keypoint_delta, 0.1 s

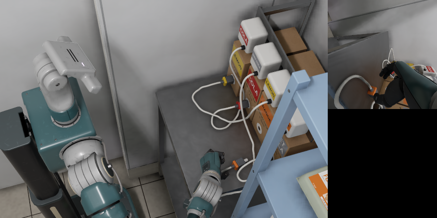R 194 1434 613, 63 71 31, -44 0 90, 48, tips 16 15 124, 24 78 126, 7 78 125, -10 40 66, -21 39 60. Base. Camera 1498, 0 86 51, 100 0 0

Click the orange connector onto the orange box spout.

R510527504497499506504499493t499504500i500495500m500495500r500500499l499500499 B500500500
